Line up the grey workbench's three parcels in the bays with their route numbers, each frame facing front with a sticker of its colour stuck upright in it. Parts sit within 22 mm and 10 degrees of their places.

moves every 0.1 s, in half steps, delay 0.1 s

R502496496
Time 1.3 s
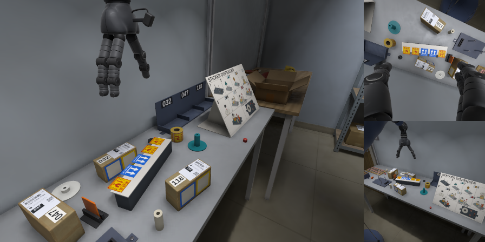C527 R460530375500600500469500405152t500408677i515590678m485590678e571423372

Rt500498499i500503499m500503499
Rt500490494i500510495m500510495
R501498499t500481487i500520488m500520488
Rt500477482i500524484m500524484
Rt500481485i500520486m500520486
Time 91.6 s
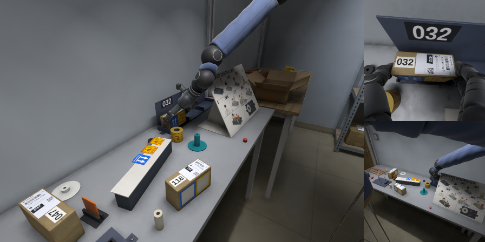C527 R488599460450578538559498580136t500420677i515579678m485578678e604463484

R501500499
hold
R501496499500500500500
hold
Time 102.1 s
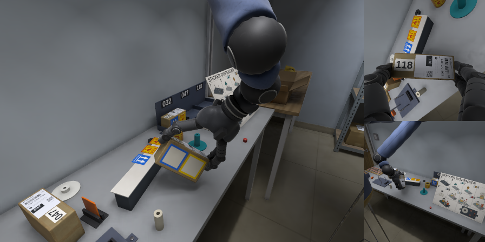C527 R499580358443578524580559497136t500419677i515577678m485577678e511439409

R501498507460536524500e551532589
R504506504461534523500
R506510500461532520500e552518581
R504504499468524516500e537484556
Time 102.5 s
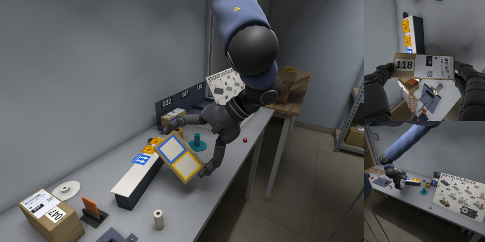C527 R499581360435574518563566459136t500419677i515577678m485577678e520446425

R506502497480514511500e509462516
R507500493489508505500e483458485
R505498490490506504500e479452475
R505498490490506504500e485458481
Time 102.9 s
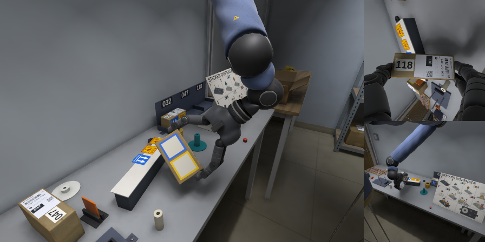C527 R499583361431571515552563443136t500419677i515577678m485577678e524446432

R504500493490506504500e494468494
R506500494490506504500e504478504
R506502492490506504500e518498527
R505502490489506505500e540514551
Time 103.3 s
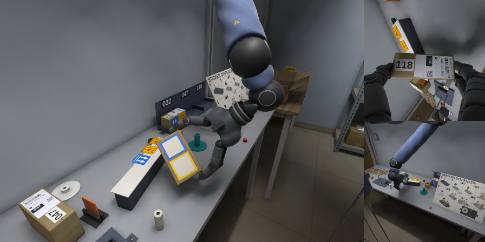C527 R499584361430570514547560435136t500419677i515577678m485577678e526443434

R503502489489506505500e548528554
R502500487489504505500e539528538
R499496490489504505500e523524522
R497496491490504507500e511522506
